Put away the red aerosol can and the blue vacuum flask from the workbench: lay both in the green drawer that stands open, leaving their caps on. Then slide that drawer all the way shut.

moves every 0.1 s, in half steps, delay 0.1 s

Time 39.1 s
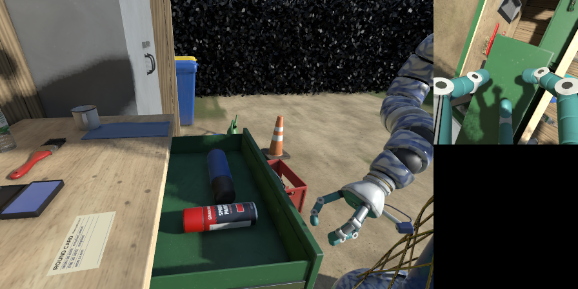C527 R567603341426558466439421501048t500468647i528516647m472516647e652561422

R503550525519492506500
hold
R501512507506498500500
hold
hold
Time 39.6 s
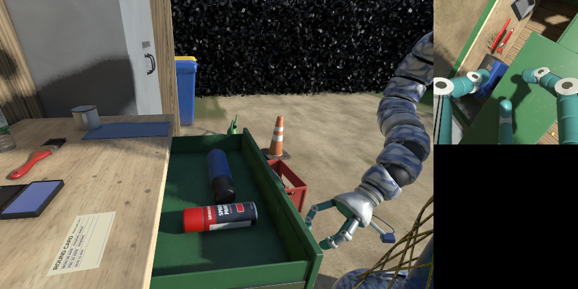C527 R567614346425559470442420486048t500468647i528516647m472516647e653563425

R501500498
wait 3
R499502497
hold
hold
R501500498
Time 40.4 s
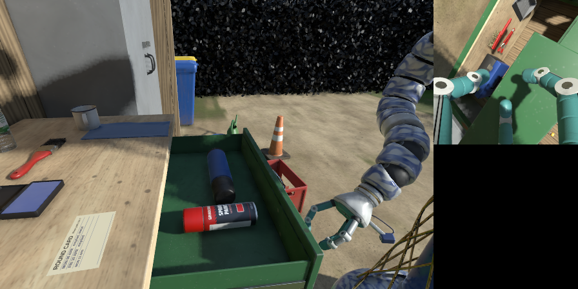C527 R567615346425559470442420486048t500468647i528516647m472516647e652563425

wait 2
R486500497
R472500495e468496498
R457500493
R449498492
R443498492499502502500
